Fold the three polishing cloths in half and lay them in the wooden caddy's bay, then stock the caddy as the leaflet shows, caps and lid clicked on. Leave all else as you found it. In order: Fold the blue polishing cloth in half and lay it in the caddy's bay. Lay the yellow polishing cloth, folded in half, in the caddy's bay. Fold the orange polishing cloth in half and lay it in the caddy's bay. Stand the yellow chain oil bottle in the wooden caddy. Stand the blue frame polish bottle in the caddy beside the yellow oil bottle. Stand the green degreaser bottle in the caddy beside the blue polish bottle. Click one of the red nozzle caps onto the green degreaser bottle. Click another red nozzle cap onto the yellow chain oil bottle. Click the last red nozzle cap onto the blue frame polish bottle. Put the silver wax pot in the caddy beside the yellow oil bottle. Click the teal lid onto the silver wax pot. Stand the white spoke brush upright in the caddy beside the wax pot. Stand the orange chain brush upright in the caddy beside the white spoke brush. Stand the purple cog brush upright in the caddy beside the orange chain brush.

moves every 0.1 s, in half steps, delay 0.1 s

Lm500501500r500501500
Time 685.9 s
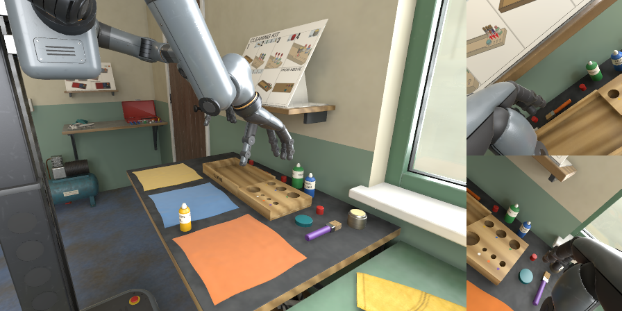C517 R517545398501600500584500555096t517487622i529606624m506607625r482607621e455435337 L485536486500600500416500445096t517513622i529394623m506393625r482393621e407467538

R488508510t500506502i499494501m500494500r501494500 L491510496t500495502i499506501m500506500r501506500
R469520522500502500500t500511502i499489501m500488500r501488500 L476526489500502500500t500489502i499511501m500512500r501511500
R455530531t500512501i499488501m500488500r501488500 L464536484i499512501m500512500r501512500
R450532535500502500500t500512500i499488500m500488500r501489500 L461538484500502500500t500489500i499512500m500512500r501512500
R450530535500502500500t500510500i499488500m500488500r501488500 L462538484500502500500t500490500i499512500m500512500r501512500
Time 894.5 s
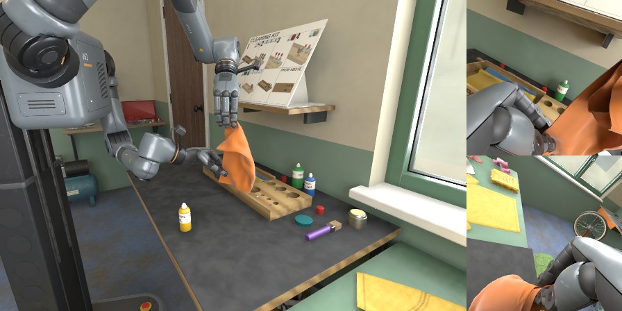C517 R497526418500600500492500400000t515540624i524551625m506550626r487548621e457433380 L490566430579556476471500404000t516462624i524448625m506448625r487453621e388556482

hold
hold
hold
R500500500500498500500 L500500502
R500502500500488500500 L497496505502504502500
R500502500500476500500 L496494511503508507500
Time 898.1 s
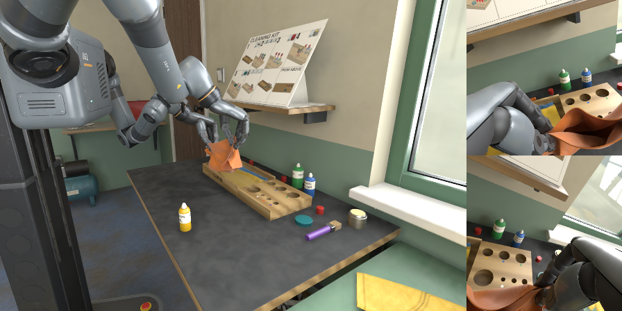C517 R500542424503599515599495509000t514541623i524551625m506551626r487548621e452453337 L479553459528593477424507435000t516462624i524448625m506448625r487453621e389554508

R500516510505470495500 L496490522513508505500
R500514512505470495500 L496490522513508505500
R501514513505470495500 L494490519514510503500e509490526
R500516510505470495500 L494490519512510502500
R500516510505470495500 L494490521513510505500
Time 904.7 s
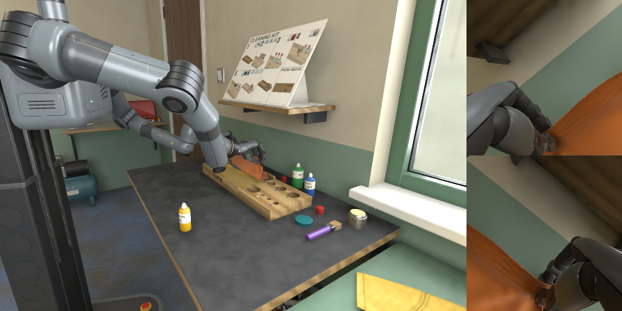C517 R522575485551580531569440541000t514541623i524550625m506551626r487548621e470503386 L497575526551581530431559458000t516462624i524448626m506448625r487453621e374539537

R484512490 L486512491
R484512490500500498500 L484512490502500498500
R486510491 L484510490
R486510491502500498500 L484512490
R486512489e498504498 L486512491500500498500
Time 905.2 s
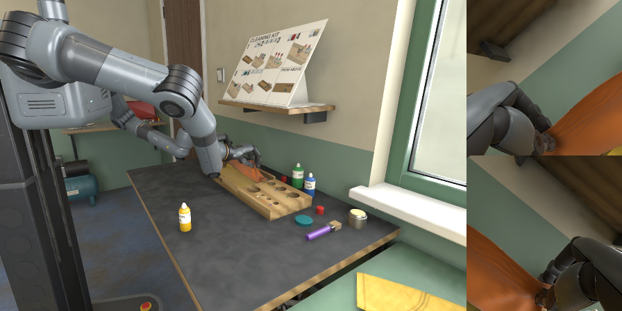C517 R518579482552579532568439541000t514541623i524550625m506551626r487548621e469505384 L492579524552580531432560459000t516462624i524448626m506448625r487453621e371539536

R486512489500500498500 L486510491
R486510491500500498500 L486510491502500498500
R484512490500500498500 L486512491
R486510491503500496500 L486510491500500498500
R486510491 L486510491500500498500
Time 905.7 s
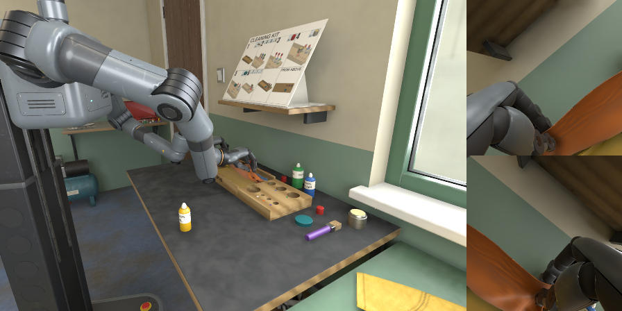C517 R514582480553578533567437540000t514541623i524550625m506551626r487548621e468507383 L489582522553579532433562460000t516462624i524448626m506448625r487453621e368540535

R486510491 L486510491500500498500
R486510491500500498500 L486512491502500498500
R486510491501500496500 L486510491503500496500
R488510491 L486510491
R491506494
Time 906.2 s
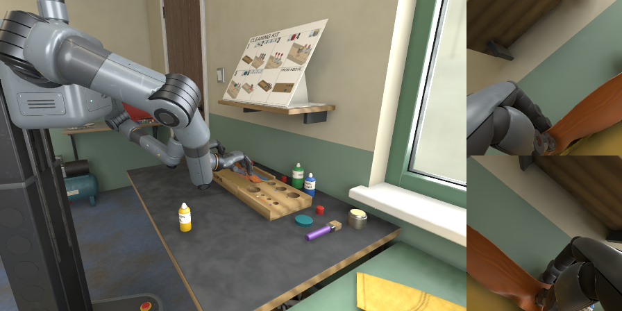C517 R510585477555577533565436540000t514541623i524550625m506551626r487548621e467509381 L485584519555577533434564460000t516462624i524448626m506448625r487453621e366541534

hold
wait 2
Ri498475487m500485491 Lt507459477
Rt506528486i499484492m500492494r500505500 Lt504470485i499518492m500506496r500495500
Rt504505497i500503499m500507499r499515501 Lt502493496i500500498m500494499r499490500
Rt503488500i501515501m500513500r499517500 Lt501510499i501487499m500487499r498478502
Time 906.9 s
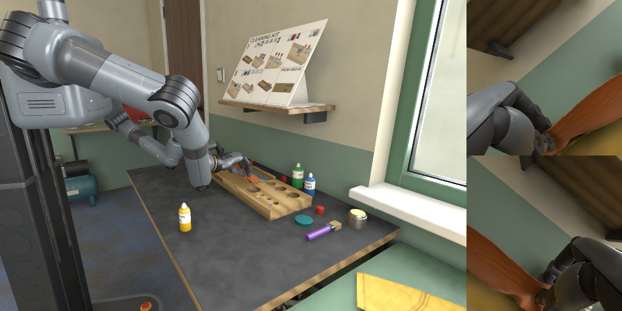C517 R509585477555577533565436540000t514541623i524550625m506551626r487549621e467510381 L484585519555577533434564460000t516462624i524447626m506448625r487452621e365541533

Rt503484500i501515499m500514499r499511499 Lt500514500i502483500m500485500r499484500
Rt502483501i501515499m500512499r499507499 Lt500516501i501485499r499491499
Rt500492500i501507499m500505499 Lt500507501i501495500m500495501
Rt499498501i500502501 Lt500501500m500499500
Rt499501500 Li500502500m500501500
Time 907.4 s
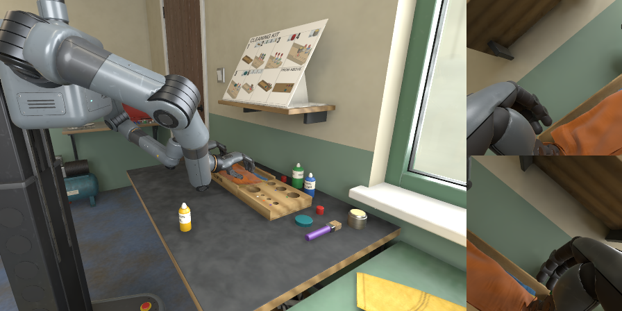C517 R509585477555576533565436540027t517525623i526569624m506568624r486567621e467510381 L484585519555577533434564460027t517475624i526431624m506432624r486433621e365541533

hold
Rt500501500i500499500
hold
hold
R496496497e504494503 L494496499
R495492497502502500500 L491494496500500498500
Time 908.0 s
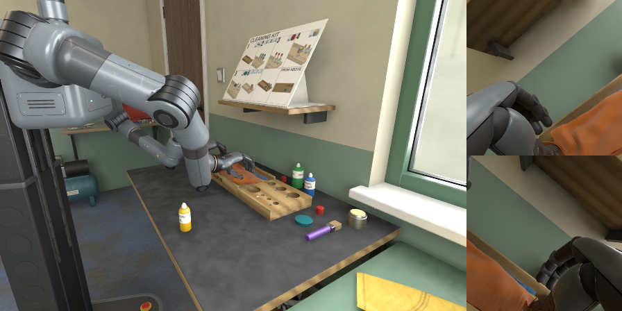C517 R509585477555576533565436540025t517526624i525568625m506568624r486567621e467510381 L484585519555577533434564460025t517474623i525433624m506433624r486433621e365541533

R491488494 L491490496
R491486494 L491488494
R491486494 L489486494
R491486492 L489486494
R488484489 L487482493
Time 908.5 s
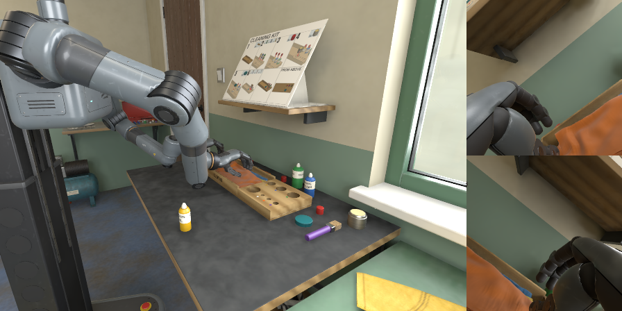C517 R507582475555576534566435539025t517526624i525568625m506568624r486567621e468508379 L481582517555576533435565460025t517474623i525433624m506433624r486433621e363540534

R488480489 L485480493
R488476487498500502500 L483478492500500502500e490490510
R484474487497500504500e508474483 L481476492497500505500
R485472485497500505500e508470483 L481472494497500505500
R485470483497500505500 L479468494497500504500
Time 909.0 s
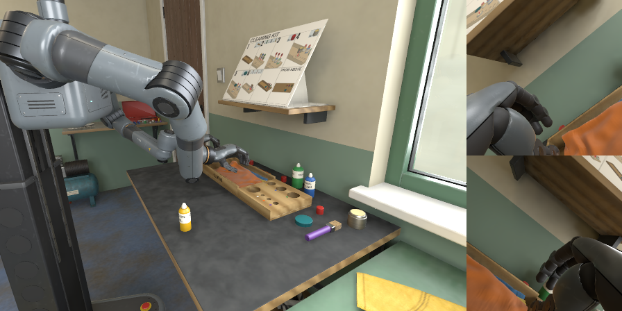C517 R503576472554578533567437540025t517526624i525568625m506568624r486567621e469504374 L476576515553578532433562460025t517474623i525433624m506433624r486433621e359538536

R484470480497500504500 L477470491497500504500
R484470478497500504500 L475470491497500505500
R487472473497500505500 L474472497496500507500
R488474467496500507500e501468467 L476474499496500507500
R489476463494500509500e500462463 L474476499496500507500
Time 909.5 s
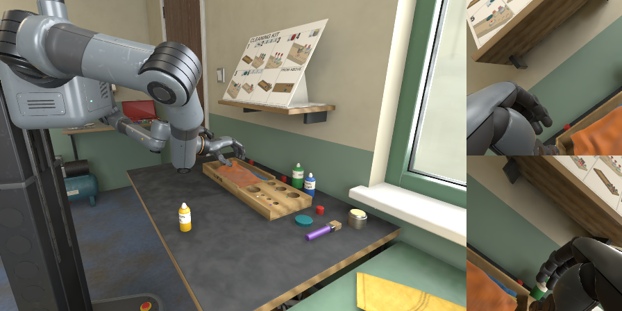C517 R499568465550581530570442541025t517526624i525568625m506568624r486567621e470497367 L470568514549582529430557458025t517474623i525433624m506433624r486433621e354534538

R490476459494500509500e496464460 L471476500496500507500
R489478455494500509500e493462456 L471476502496498507500
R491478457494500507500e491466457 L473478503494498507500
R495486474e493480474 L484488501497500505500
R500496492500500502500e499490496 L494496501
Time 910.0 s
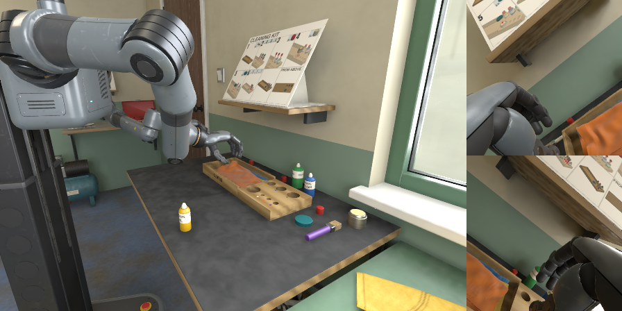C517 R496562455544586527574449544025t517526624i525568625m506568624r486567621e469487356 L463562514544586526427551455025t517474623i525433624m506433624r486433621e349528540

Re501498504
hold
hold
hold
hold
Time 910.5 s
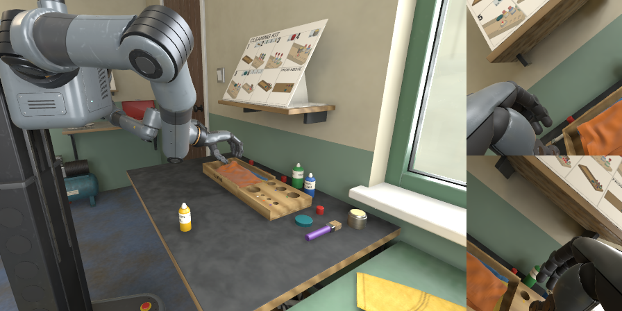C517 R496562454543586526574450544025t517526624i525568625m506568624r486567621e469485355 L462562514543586526426550455025t517474623i525433624m506433624r486433621e348527541

hold
hold
Rt500499500i500502500
R500500498t500491502i501511502m500506502r500496498
Rt500477502i502525502m500519503r501482486
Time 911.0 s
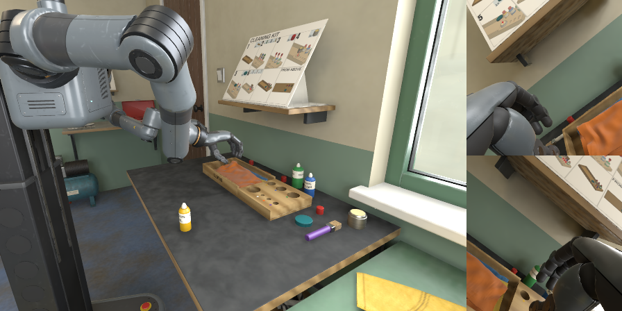C517 R496562454543586526574450544027t517525624i525569625m506568624r486567621e469485355 L462562514543586526426550455025t517474623i525433624m506433624r486433621e348528541

Rt500468499i503529499m500531501r502472465
Rt500471496i503525496m500531498r501479456
Ri502515496m500521497r500493464
Rr500501481
Rr500501493
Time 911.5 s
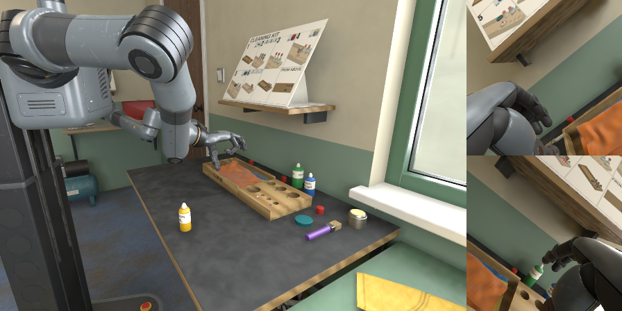C517 R496562454543586526574450544096t516489622i529605624m506606625r487540571e468485355 L462562514543586526426550455025t517474623i525433624m506433624r486433621e348528541

Ri500501500
hold
hold
hold
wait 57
R490500471502494511500t500507502i500498501m500498500
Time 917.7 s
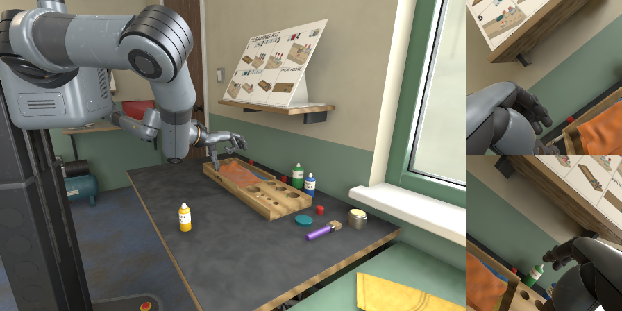C517 R496562454543586526574450544096t516487622i529607623m506607624r487540567e468485355 L462562514543586526426550455025t517474623i525433624m506433624r486433621e348528541

R482500441504488521500t500514502i499493501m500492500
R476500428505484526500t500516501i499489501m500487500
R474502427506484528500t500506500i499489500m500487500e448466416 L499498496
R476502430506486528500t500503500i499492499m500495500e443470423
R477502434506484528500t500502500i500498499m500495500e437476428
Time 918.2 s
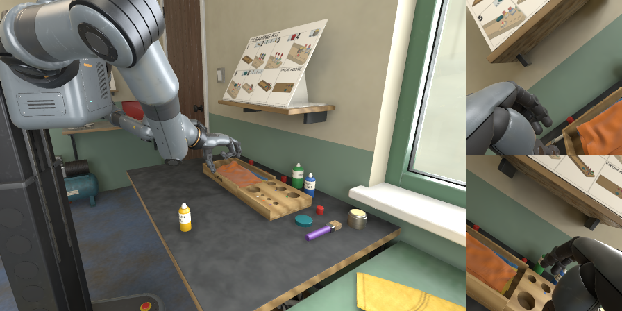C517 R490562440524591533577461550076t517502624i528594625m506595624r487540567e459479338 L462562514543586526426550456025t517474623i525433624m506433624r486433621e348527541

R477504436506484528500t500504500m500499500
R479504434505486526500t500509500i500498500m500496500r500500499
R484506448504488521500t500501500m500498500
R487508463503490517500t500498500
R492508472503494513500
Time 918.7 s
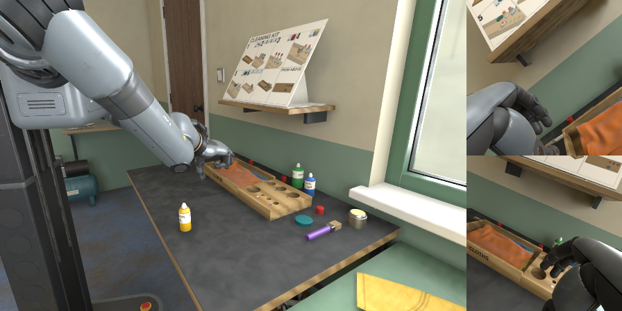C517 R483563424498592540577476559066t517508624i528590625m506590624r487540566e442477321 L462562514543586526426550455025t517474623i525433624m506433624r486433621e348528541

R491506474502494511500
R490508467501494513500
R486512460505494517500
R483518454508494522500
R480524449509492524500
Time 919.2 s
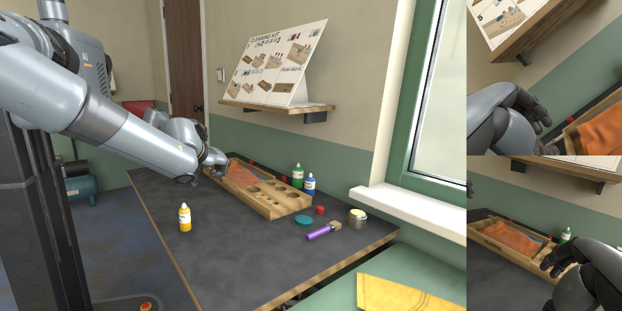C517 R479566415483590541576485563069t516504624i527589625m506590624r487540566e427489312 L462562514543586526426550455025t517474623i525433624m506433624r486433621e348528541

R477530446509492526500
R477534446508492528500
R476536448508492528500
R483524464507496518500
hold
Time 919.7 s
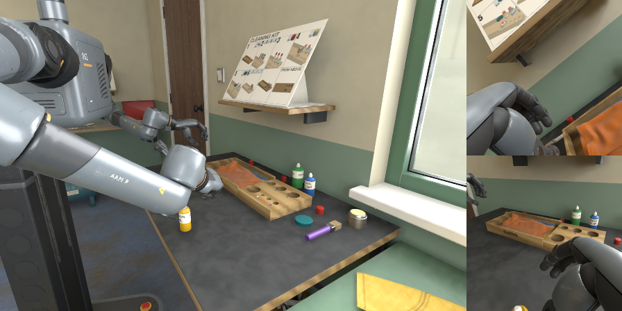C517 R472574400459578546573498568069t516504624i527589625m506590624r487540566e418495310 L462562514543586526426550455025t517474623i525433624m506433624r486433621e348528541

hold
R500500502498500502500
hold
hold
R492516507t500501500i500498500m500498500
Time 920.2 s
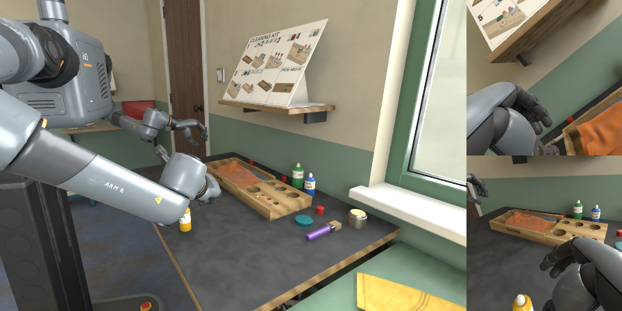C517 R471575399456577547573500568069t516504624i527589625m506590624r487540566e418495310 L462562514543586526426550455025t517474623i525433624m506433624r486433621e348528541

R487530514t500507500i499493500m500493500
R484534517t500505500i500495500m500495500
R484532517t500504500i500495500m500495500
R483534515t500504500i500495500m500495500
R485532515t500504500
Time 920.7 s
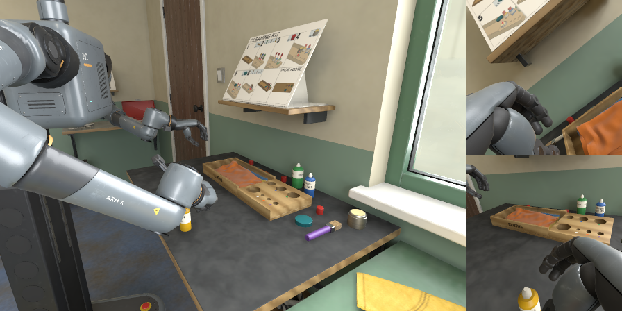C517 R468581402456577547573500568059t517509624i527584625m506584624r487540566e418501311 L462562514543586526426550455025t517474623i525433624m506433624r486433621e348528541

R487524514t500499500i500499500m500500501
R492514509t501507500i500496500m500496500
R492512507t500501500i500499500m500499500
R492510507t500506500i500497500m500496499
R495506503t500499500i500501500m500501500
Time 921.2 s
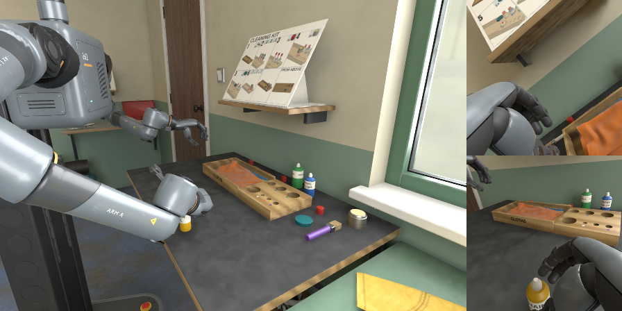C517 R465588405456577547573500568047t517515624i526578625m506579625r487540566e418506312 L462562514543586526426550455025t517474623i525433624m506433624r486433621e348528541

hold
hold
R500500502i500501500
Rt500503500i500497500m500497500
Rt500505500i500495500m500495500
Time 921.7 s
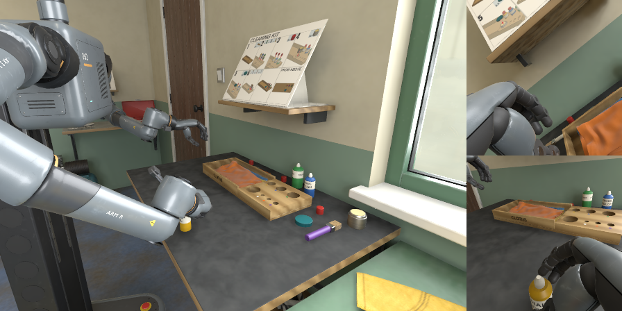C517 R464589406456577547573500568048t517514624i526579625m506579625r487540566e418506312 L462562514543586526426550455025t517474623i525433624m506433624r486433621e348528541

Rt500505500m500495500
Rt500505500i500495500m500495500
Rt500504500i500495500m500495500
Rt500504500i500495500m500495500
Rt500504500i500495500m500495500
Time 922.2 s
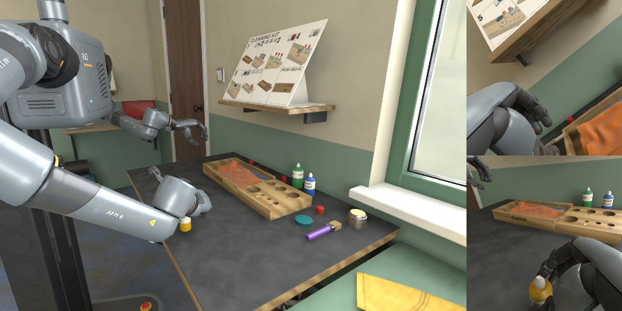C517 R464589406456577547573500568033t517521624i526571625m506571625r487540566e418506312 L462562514543586526426550455025t517474623i525433624m506433624r486433621e348528541

Rt500505500i500495500m500495500
Rt500505500i499495500m500495500
Rt500504499i500498499m500498499
Rt501511497i500495498m500496498r500500498
Rt501518495i499492498m500493497r500500497
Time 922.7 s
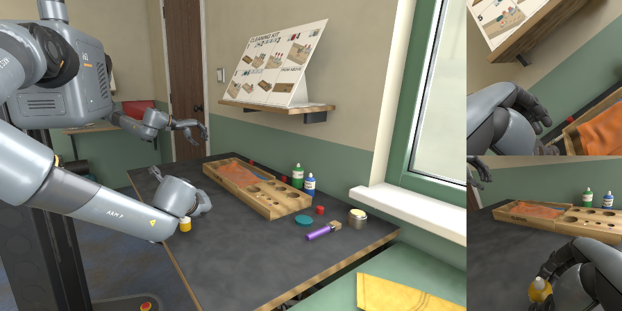C517 R464589406456577547573500568027t517523624i525567625m506567625r487540566e418506312 L462562514543586526426550455025t517474623i525433624m506433624r486433621e348528541

Rt501519495i499492498m500492497r500500497
Ri499490498m500491497r500500497
Rt502518495r500500497
Rr500500497
Rm500491497r500500497
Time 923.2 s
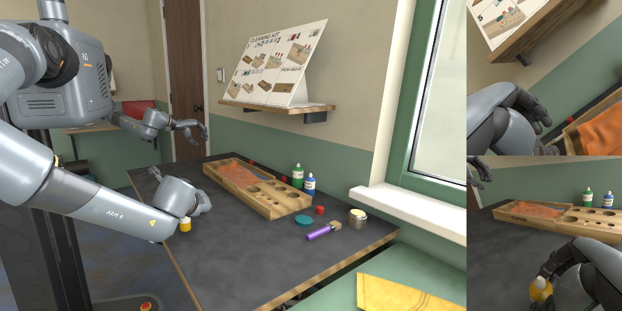C517 R464589406456577547573500568025t517525623i525567625m506567625r487540561e418506312 L462562514543586526426550455025t517474623i525433624m506433624r486433621e348528541

hold
Ri499490497r500501498
hold
hold
Rr500501499
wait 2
R500488502
R500474502
R500462500
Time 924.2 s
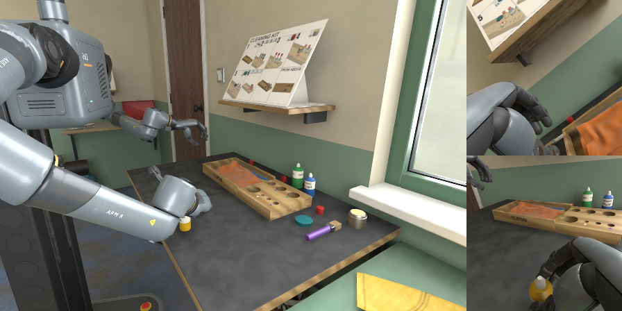C517 R464588406456577547573500568025t517525623i525567625m506567625r487542557e418506312 L462562514543586526426550455025t517474623i525433624m506433624r486433621e348528541

R500452498
R502446498
R502448500502498500500
R500468500
R500488500500500500500
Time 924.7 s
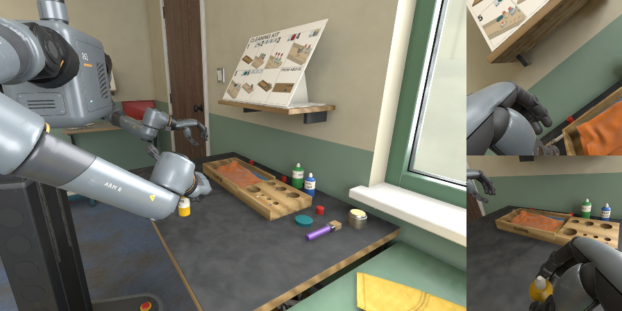C517 R464575406456577547573500569025t517525623i525567625m506567625r487542557e418496310 L462562514543586526426550455025t517474623i525433624m506433624r486433621e348528541

hold
hold
hold
B500500506
B500500516
B500500529
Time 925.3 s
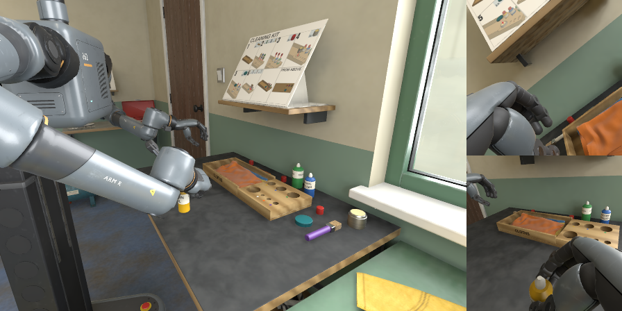C517 R464574406456577547572500569025t517525623i525567625m506567625r487542557e419494310 L462562514543586526426550455025t517474623i525433624m506433624r486433621e348528540

R500500502 L500500502 B500500541
R499500504 L497500504 B500500551
B500500558
B500500564
B500500571
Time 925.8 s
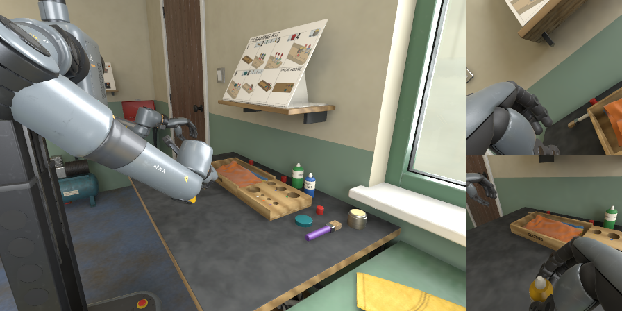C517 R467574422449577539560500580025t517525623i525567625m506567625r487542557e437495320 L447562528538586533434550444025t517474623i525433624m506433624r486433621e330527536

B500500576
B500500577
B500500578
B500500577
L498500500 B500500574
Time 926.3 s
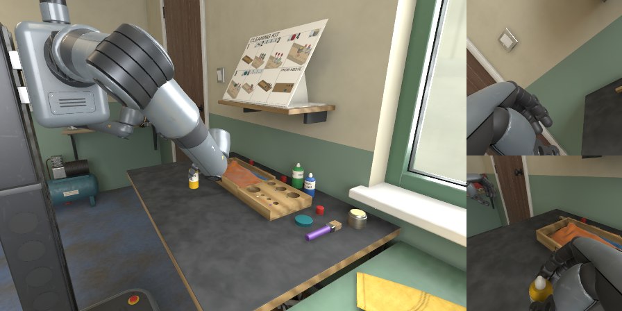C517 R465574450440577523536500593025t517525623i525567625m506567625r487542557e465495343 L416562546528586542452550428025t517474623i525433624m506433624r486433621e302527521

Rt503518495r500501499 B500500568
B500500563
B500500555
L502500500 B500500545
B500500535
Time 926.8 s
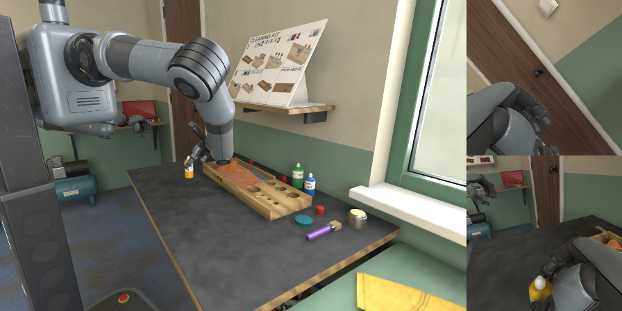C517 R456574474436577507511500599025t517525623i525567625m506566624r486543556e484495371 L385562555516586548472550418025t517474623i525433624m506433624r486433621e281527501

B500500523
L502498498 B500500513
R502500498
L502500498
hold
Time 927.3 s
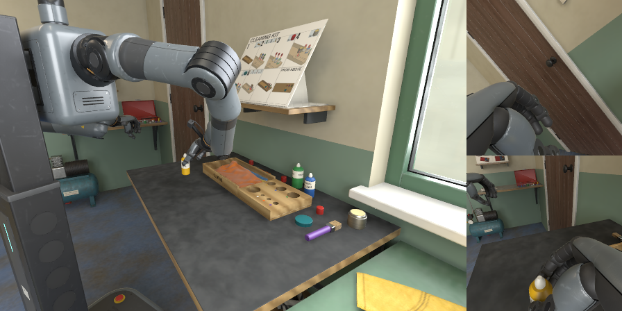C517 R453574481436577502503500600025t517525623i525567625m506566624r486543556e488495380 L375562556512586549479550416025t517474623i525433624m506433624r486433621e276527494

hold
hold
R522498494500514500500
R544498487500526500500
R549500480500530500500
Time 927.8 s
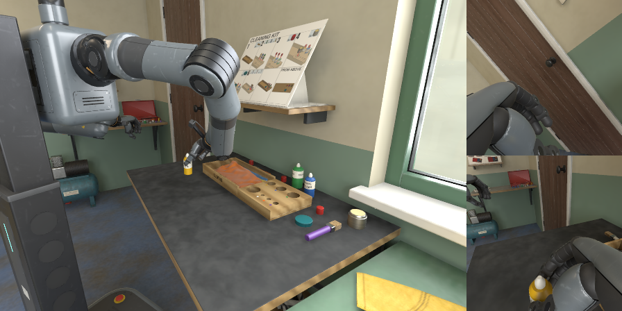C517 R456573480436577506510500600025t517525623i525567625m506566624r486543556e488494379 L375562556512587549479550416025t517474623i525433624m506433624r486433621e276528494

R549500482500530500500
R548498484500530500500
R550498484500530500500
R550500484500530500500
R548500485500530500500
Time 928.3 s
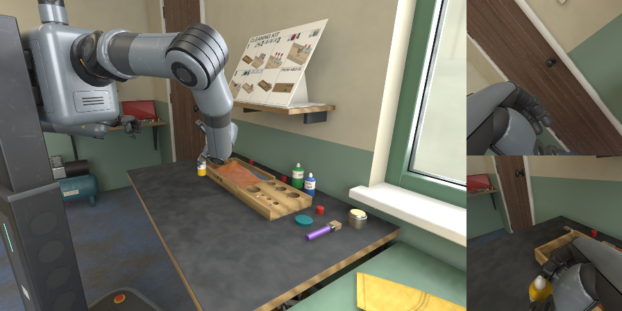C517 R470573475440577524538500593025t517525623i525567625m506566624r486543556e482489369 L375562556512586549479550416025t517474623i525433624m506433624r486433621e276528494

R548498484500530500500
R548498484500530500500
R548498484500532500500
R548498484500532500500
R546500483500530500500
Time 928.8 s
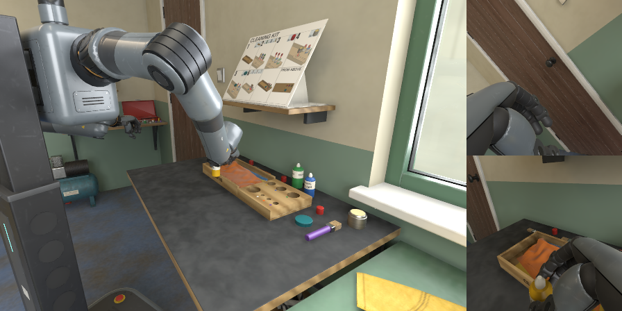C517 R484573471450576540563500578025t517525623i525567625m506566624r486543556e475490361 L375562556512586549479550416025t517474623i525433624m506433624r486433621e276528494

R546500485500530498500
R548498485500530498500
R550498486500530500500
R549500490500530500500
R550500494500530500500
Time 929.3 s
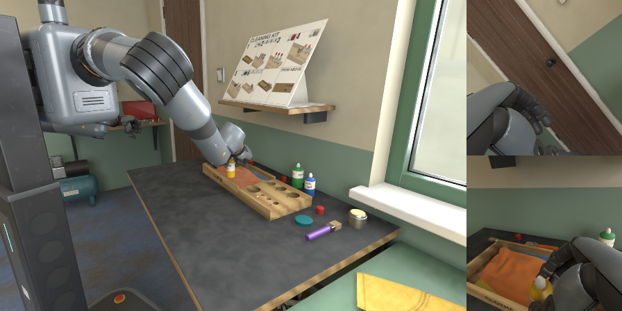C517 R498572467463576553582500557025t517525623i525567625m506566624r486543556e468495355 L375562555512586549479550416025t517474623i525433624m506433624r486433621e276528494

R552502496500530500500
R551502498500530500500
R551502498500530500500e497526505
R553500499498532500500e500524508
R553502499498532500500e502526511
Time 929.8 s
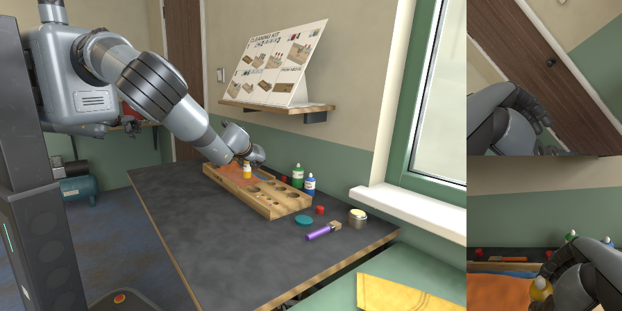C517 R513573467480576561595500531025t517525623i525567625m506566624r486543556e465502354 L375562555512586549479550416025t517474623i525433624m506433624r486433621e276528494

R551502500500530498500e501530513
R549502502500530498500e499536514
R545504501500528500500e501534516
R538508502500522500500e505528517
R535512501500514500500t501518495
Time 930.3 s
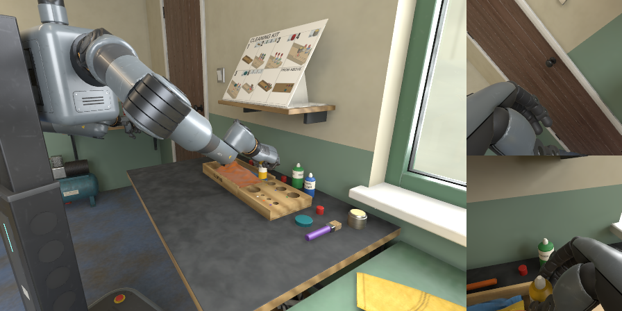C517 R527574467497576564600500504025t517525623i525567625m506566624r486543556e465510358 L375562555512586549479550416025t517474623i525433624m506433624r486433621e276528494

R531514500500510500500
R524516501500508500500
R512510500
hold
hold
